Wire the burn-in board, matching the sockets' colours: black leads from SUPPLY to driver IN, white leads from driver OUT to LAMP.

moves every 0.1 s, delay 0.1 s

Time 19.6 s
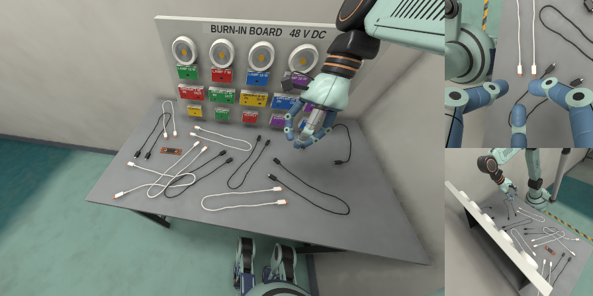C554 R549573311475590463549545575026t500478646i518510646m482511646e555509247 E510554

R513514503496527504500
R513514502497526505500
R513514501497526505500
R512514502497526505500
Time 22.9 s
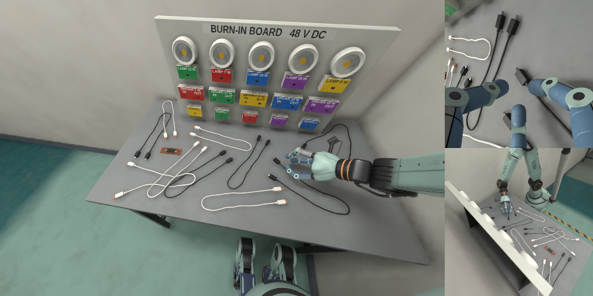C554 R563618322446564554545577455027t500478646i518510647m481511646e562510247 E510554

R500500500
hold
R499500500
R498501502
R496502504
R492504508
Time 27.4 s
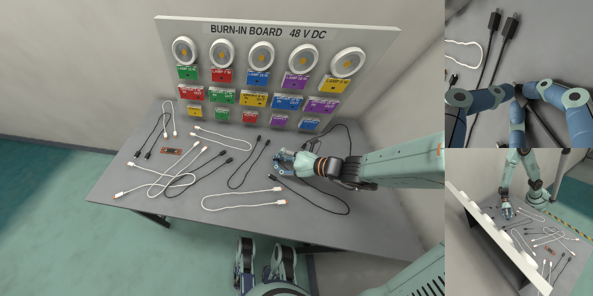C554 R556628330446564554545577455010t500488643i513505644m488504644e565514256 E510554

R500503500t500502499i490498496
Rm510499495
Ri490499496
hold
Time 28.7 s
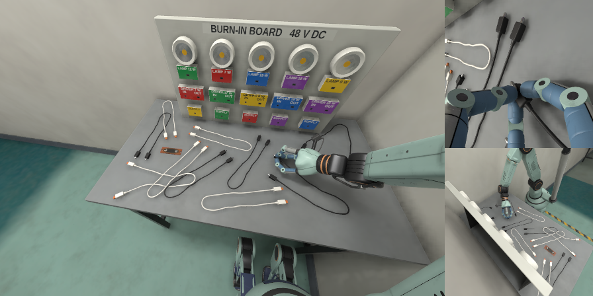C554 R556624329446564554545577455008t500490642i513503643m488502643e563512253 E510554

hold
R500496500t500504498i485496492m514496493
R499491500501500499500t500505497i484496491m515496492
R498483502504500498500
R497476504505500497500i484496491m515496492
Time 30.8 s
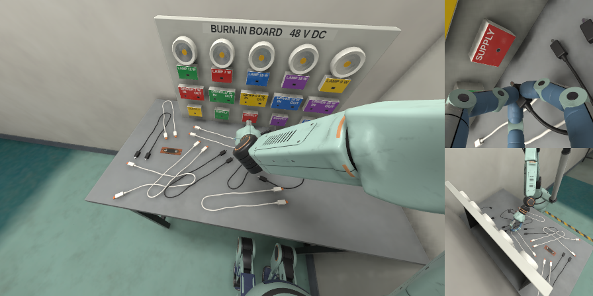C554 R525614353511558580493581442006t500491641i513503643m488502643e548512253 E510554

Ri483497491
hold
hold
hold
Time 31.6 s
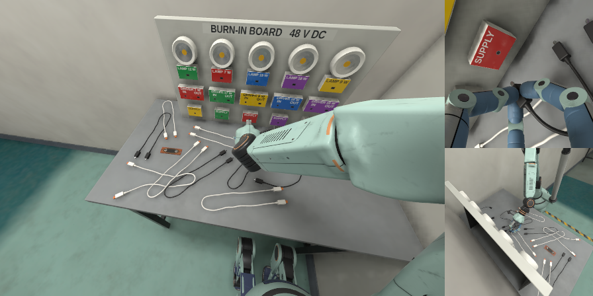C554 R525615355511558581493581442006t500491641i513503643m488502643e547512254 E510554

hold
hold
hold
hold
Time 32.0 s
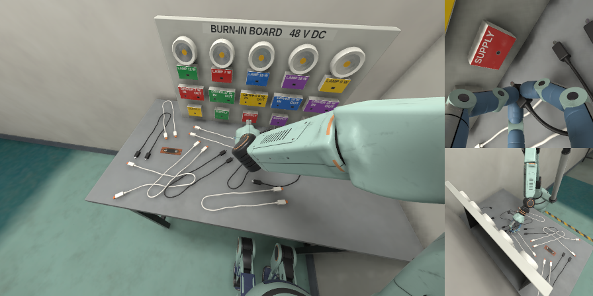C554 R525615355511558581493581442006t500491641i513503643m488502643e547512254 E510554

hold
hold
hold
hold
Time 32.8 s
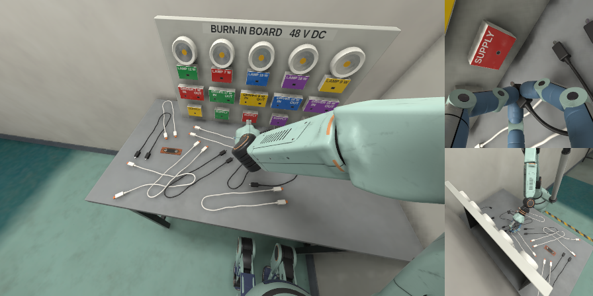C554 R525615355511558581493581442006t500491641i513503643m488502643e547512254 E510554

hold
Rm517497491
hold
hold
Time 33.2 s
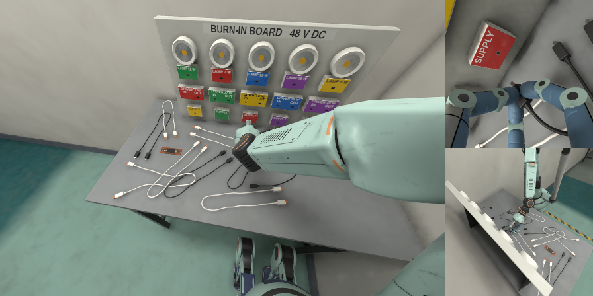C554 R525615355511558581493581442006t500491641i513503643m488502643e547512254 E510554

hold
hold
hold
hold
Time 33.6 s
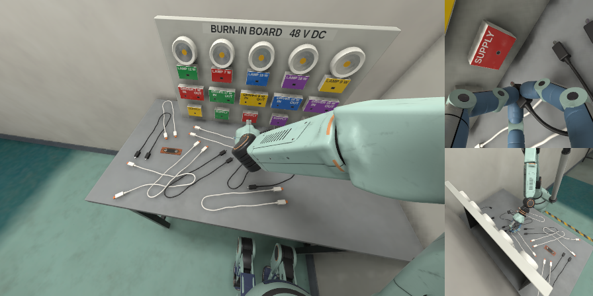C554 R525615355511558581493581442006t500491641i513503643m488502643e547512254 E510554

Rm517498491
hold
hold
hold
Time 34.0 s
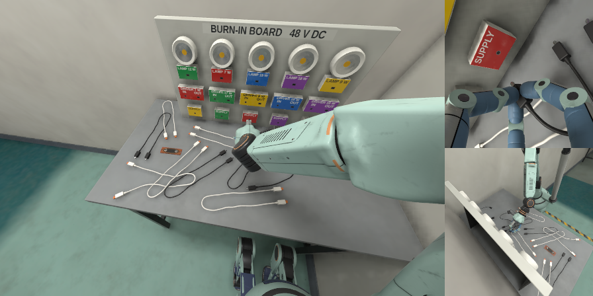C554 R525615355511558581493581442006t500491641i513503643m488503643e547512254 E510554

hold
Rt500502499
R502500503496501499500
R503500508493501498500
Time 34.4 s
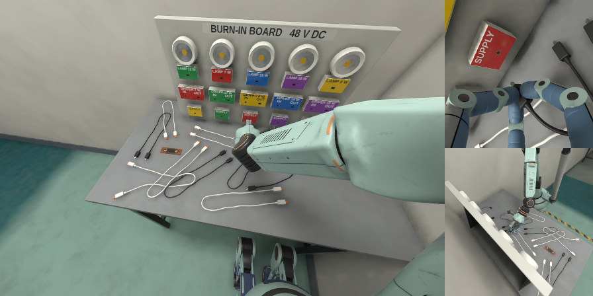C554 R525615355511558581493581442006t500491641i513503643m488503643e547512254 E510554

R503501515495500499500i482498490
R505502520497501499500
R506502522500501500500
R506502522502501501500
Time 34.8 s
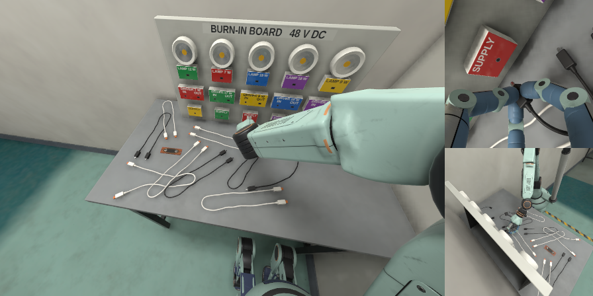C554 R527616360514564576494577436006t500491641i513503643m488503643e546514257 E510554

R506501516505501501500
R503501509507501502500
R501500504
R500501501502500501500
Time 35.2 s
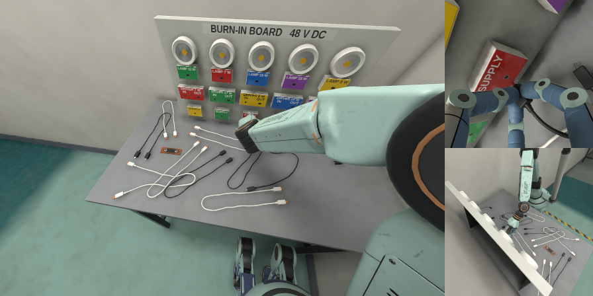C554 R529616368513559579491580441006t500491641i513503643m488503643e546516262 E510554

hold
hold
R500499501497500498500
R500499503495500498500
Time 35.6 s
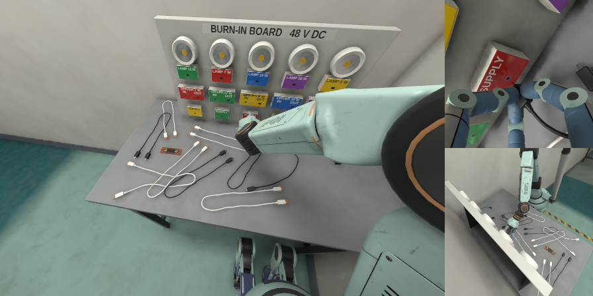C554 R529616368513558580490581443006t500491641i513503643m488503643e546516262 E510554

R500500503500500499500i481497490
R500500502506500501500
R500500503506500501500
R500499504
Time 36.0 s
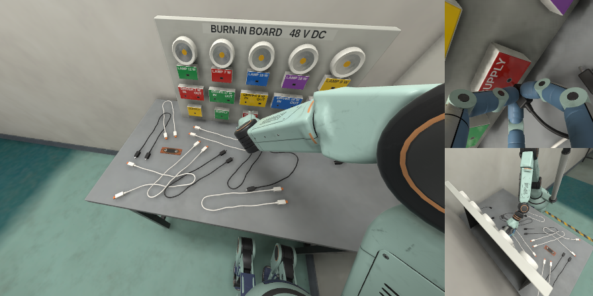C554 R529616369514558580491582443006t500491641i513503643m488503643e545517263 E510554

R501500505
R501500505
R501500504
R501501504
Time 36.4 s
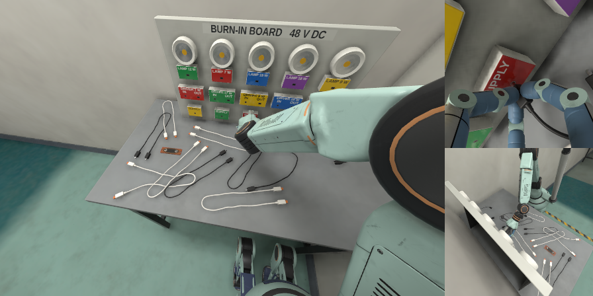C554 R529616371513556582491583445006t500492641i513504643m488503643e545518264 E510554

R501501506m518497491
R501502508
R501502509i482496490
R502502510t500500501
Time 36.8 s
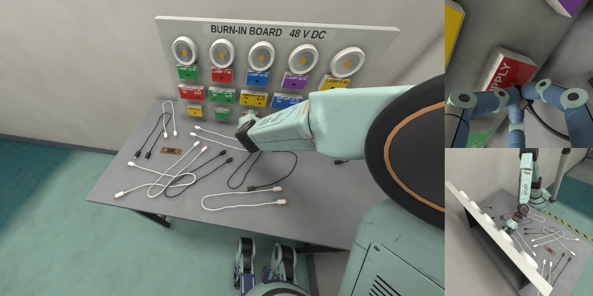C553 R529616372513556582491583445006t500493641i512505643m488504643e545518266 E510554

R502503512
R502503514t500502499i485493492m515493491
R502504514
Rm515493492
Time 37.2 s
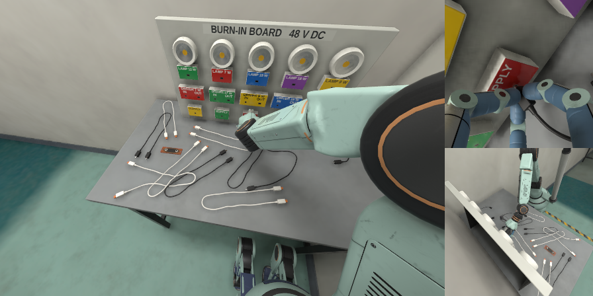C553 R530616373513556582491583445006t500494640i513506643m489505643e545519267 E510554

Rt500501500
hold
Rt500504498i481491490m518491490
R503504513t500508495i476488484m523488484
R503504515t500509495i475487484m524488484
R503504516
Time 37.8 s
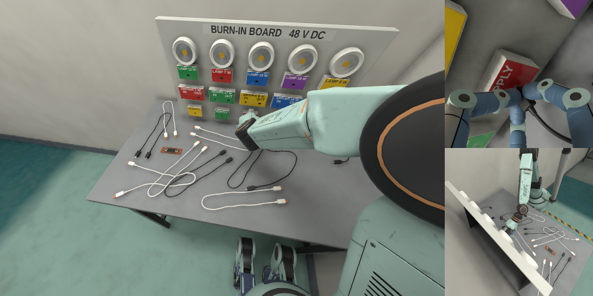C553 R530616374513556582491583445006t500494639i513506642m489505642e545519267 E510554

R502505514
hold
R502506514
hold
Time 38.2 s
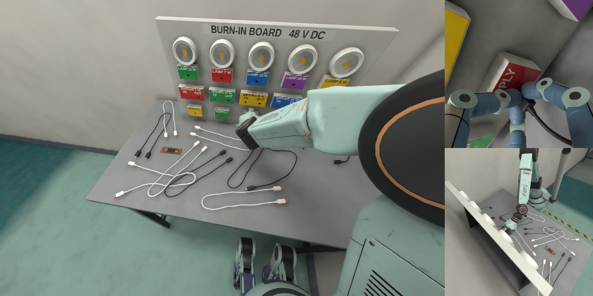C553 R530616375513556582491583445005t500495639i513504642m489504641e545519268 E510554

hold
R502504509t500504497i486494493m513494493
R501503504t500501500i499500500m501500500
R500502500t500499500i501500500m500501500
R499501497
R499499493i499500500m501500500
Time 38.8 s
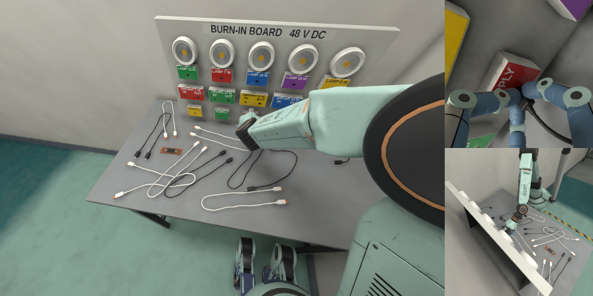C554 R530616373513556582491583445007t500493640i515504642m488505642e545518266 E510554

R498496488
R497488480
R496482476
R497488484t500495502i500501501m499501501
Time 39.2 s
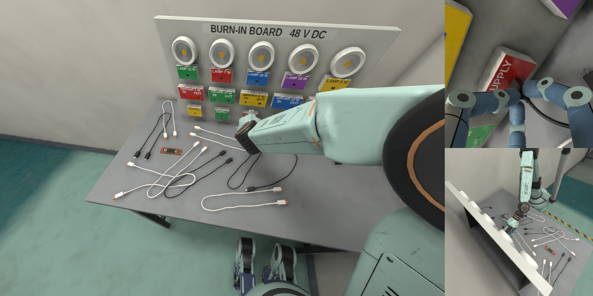C554 R529613368514556582491583445007t500493639i515505643m488505642e546515261 E510554

R499496495t500491505i502503503m496503503
Rt500489506i503505503m495504504
Rt500492504i503504502m495504503
Rt500495503
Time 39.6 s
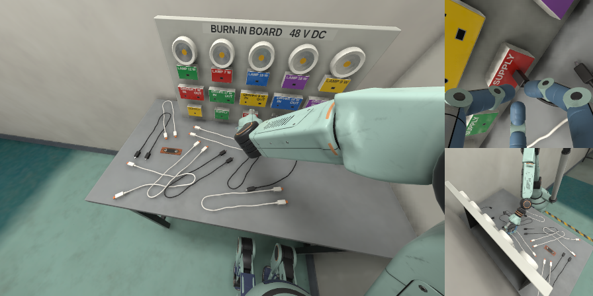C554 R528610364513556582491583445017t500485644i516507645m485507645e547513256 E510554

R500498497498500500500t500497501i502502501m498502501
R499494492496500499500t500498501
R497489485499500500500
R497486477503500501500
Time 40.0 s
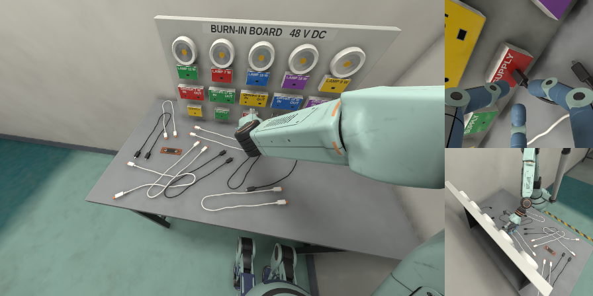C554 R528609362514558580492581443025t500479646i518510646m482510646e548512255 E510554

R500482468502502501500
R506481464499505501500
R522492472496508501500
R535507484495511501500
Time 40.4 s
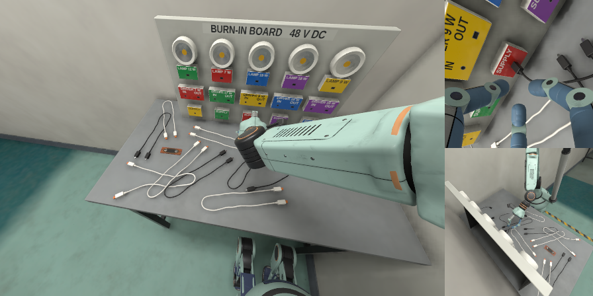C554 R529601349516557581489582445026t500479647i518511646m482510646e552508242 E510554

R536522493495512501500
R529531498495511502500
R518533501496509501500
R509530503498506501500
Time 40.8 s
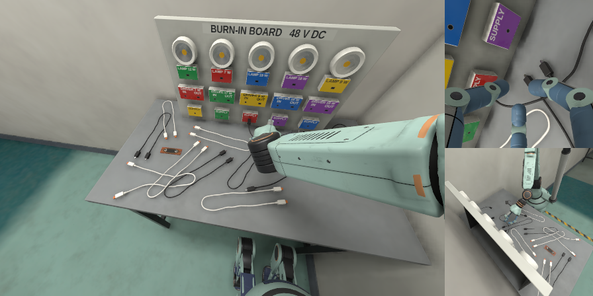C554 R543609345527563573478578441026t500479647i518511646m482510646e553508243 E510554

R503521503499503500500
R502513502
hold
R500502500
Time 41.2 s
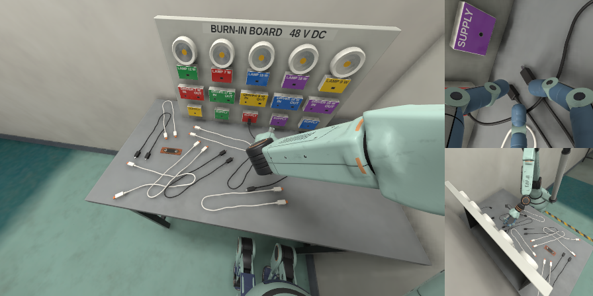C554 R546619346531564570474577441026t500479647i518511646m482510646e550511251 E510554

hold
hold
R502501503500501500500
R505503507500503500500
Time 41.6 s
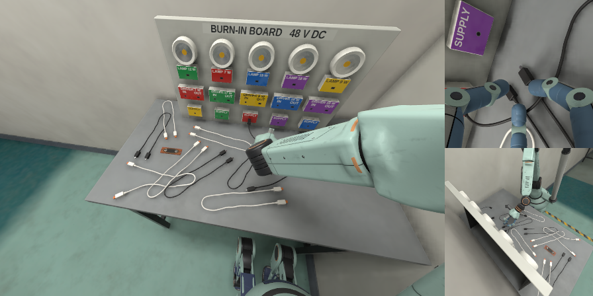C554 R546619346531564570474577441026t500479647i518511646m482510646e550511252 E510554

R509508512500504500500
R510510515500505500500
R508510512500505500500
R504509507500503500500
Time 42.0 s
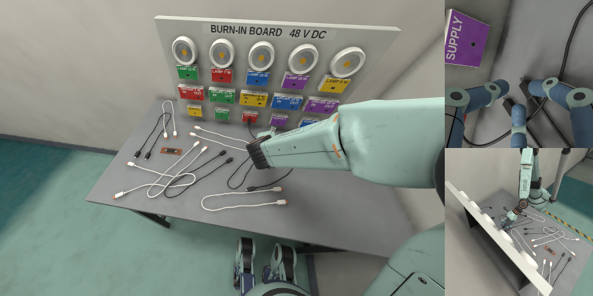C554 R550623351535564568470577443026t500479647i518511646m482510646e549513257 E510554

R501508502
R500507500t500501500m501500500
R500507500t500505498i495497498m505497498
R500505501t500504500i497498500m503499500
